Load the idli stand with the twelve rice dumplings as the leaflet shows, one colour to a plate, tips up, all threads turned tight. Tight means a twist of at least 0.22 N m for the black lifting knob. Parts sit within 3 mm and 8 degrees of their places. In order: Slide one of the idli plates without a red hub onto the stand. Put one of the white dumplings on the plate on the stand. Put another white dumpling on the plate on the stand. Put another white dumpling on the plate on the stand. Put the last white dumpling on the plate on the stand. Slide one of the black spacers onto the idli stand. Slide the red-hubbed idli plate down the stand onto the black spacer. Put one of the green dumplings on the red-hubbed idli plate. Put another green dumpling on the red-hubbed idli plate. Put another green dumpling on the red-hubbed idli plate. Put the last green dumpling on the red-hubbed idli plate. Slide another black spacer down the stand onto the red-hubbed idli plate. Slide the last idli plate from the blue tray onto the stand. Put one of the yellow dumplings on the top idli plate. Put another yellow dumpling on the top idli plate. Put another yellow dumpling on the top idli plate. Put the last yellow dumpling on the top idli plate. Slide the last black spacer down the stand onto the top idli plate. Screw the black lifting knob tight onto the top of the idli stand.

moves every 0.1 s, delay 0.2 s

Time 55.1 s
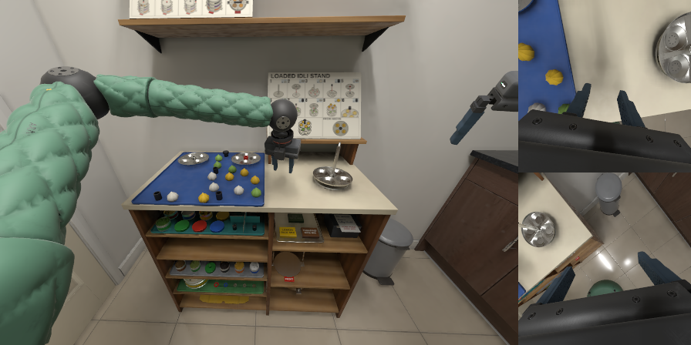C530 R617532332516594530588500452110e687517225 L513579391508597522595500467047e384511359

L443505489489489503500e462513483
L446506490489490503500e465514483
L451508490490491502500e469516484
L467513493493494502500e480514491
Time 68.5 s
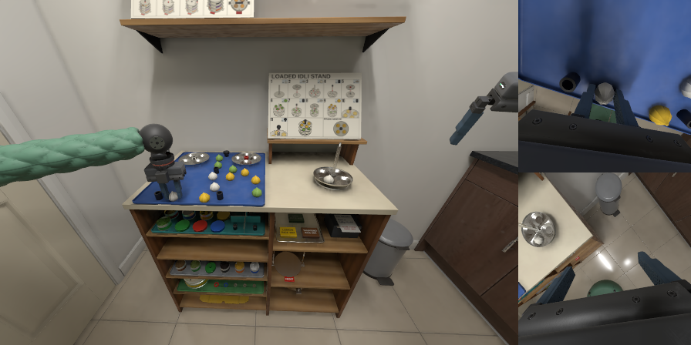C530 R617531332516594530588500452110e688517225 L422595376500600500599500511033e319545303

L535470502500495500500
L546479503500493500500e528467539
L551488504500492500500e532467541
L554491504500492500500e537468543
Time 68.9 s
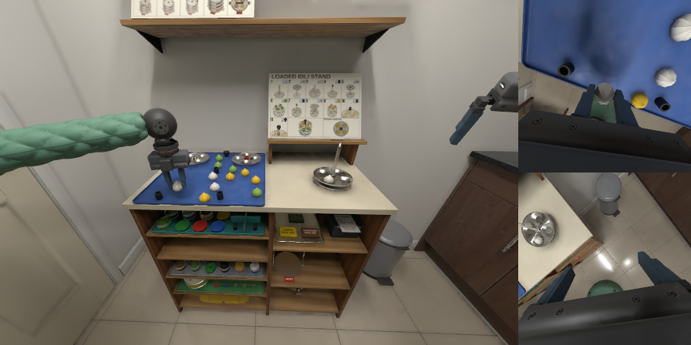C530 R617532332516594530588500452110e688517225 L436583377500600500598500519033e327536314

L554492503500492500500e539472542
L553492503500492499500e540474539
L554492504500492499500e544475539
L553492504500492500500e545477537
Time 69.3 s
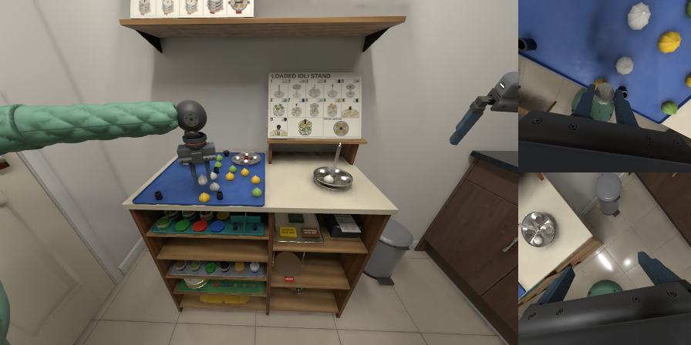C530 R617531332516594530588500452110e687517225 L456580378499600500596501529033e342522331

L553492504500492500500e547479535
L554493504500492499500e549480533
L552493504501492499500e548484530
L552492503501492499500e550483527
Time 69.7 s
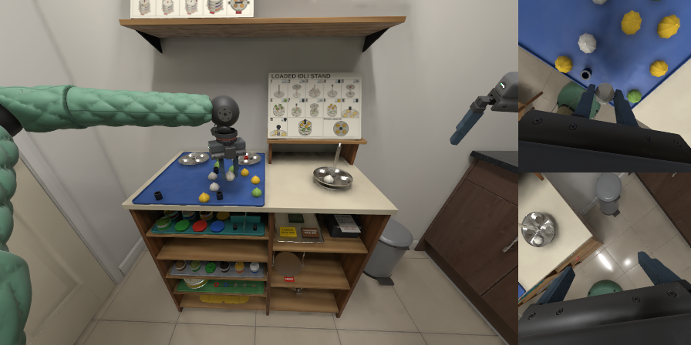C530 R617532332516594530588500452110e687517225 L480577380499600499591501541033e362512345

L553492504500492499500e552485526
L553492504500492500500e553487524
L552493504500492500500e554489522
L551493504500492499500e553491519
